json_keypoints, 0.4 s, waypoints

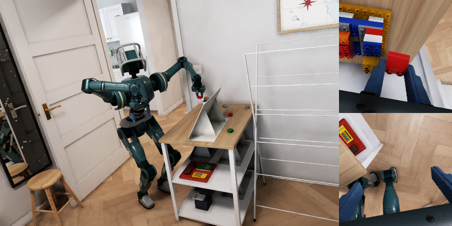R 409 -255 997, 0 0 -100, 0 -100 0, 110. L 262 478 904, -30 37 -88, -91 -39 15, 30. Base. Camera 1716 -1081 1531, -73 60 -33, 67 73 -17
{"right": {"points": [409.3, -254.5, 1117.3, 409.6, -189.6, 997.2, 409.4, -319.6, 997.3]}, "left": {"points": [297.9, 434.1, 1009.3, 238.8, 468.6, 907.6, 284.6, 488.0, 900.0]}, "base": [0.0, 0.0, 0.000]}

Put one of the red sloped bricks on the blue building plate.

{"right": {"points": [409.1, -254.8, 1117.3, 409.4, -189.8, 997.3, 409.2, -319.8, 997.3]}, "left": {"points": [318.3, 442.8, 988.2, 282.6, 498.6, 887.6, 300.8, 506.8, 887.7]}, "base": [0.0, -0.1, 0.000]}
